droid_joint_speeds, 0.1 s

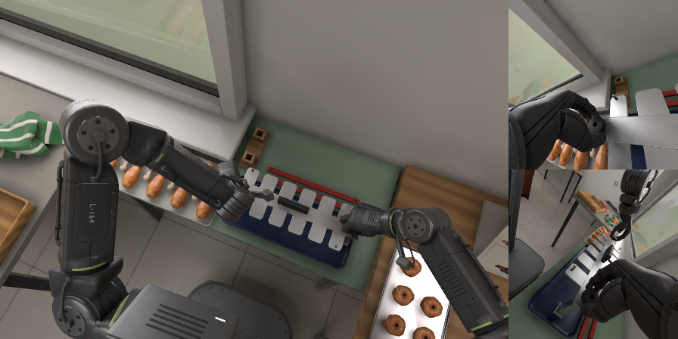R joints 102 67 -110 111 124 -57 -60, 433 -209 928, 0 1 -100, -1 100 1, 21, tips 12 21 104, 20 53 105, 5 55 106, -9 36 47, -18 35 43. L joints 129 15 -135 128 76 -71 143, 433 107 928, 0 1 -100, -81 -58 0, 23, tips 13 -23 104, 20 -58 105, 5 -57 104, -8 -34 53, -18 -33 49. Torso joints 672. Base. Camera 172 -74 1839, 32 15 -93, 39 -92 -2

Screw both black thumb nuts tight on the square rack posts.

[0.28, 0.29, -0.30, 0.61, -1.30, 0.66, 2.20, 0.93, 0.000, 0.000, 0.000, 0.000, 0.000, 0.000, 0.000, 0.000, 0.000, 0.000, 0.000, 0.000, 0.000, 0.000, 0.000, -0.18, 1.02, -0.05, 0.34, -1.29, 0.66, -1.72, 0.91, -0.003, -0.013, 0.002, -0.001, 0.013, -0.003, 0.000, 0.018, 0.001, 0.000, 0.000, 0.000, 0.001, 0.000, -0.011, 0.004, 0.000, 0.000, 0.00]
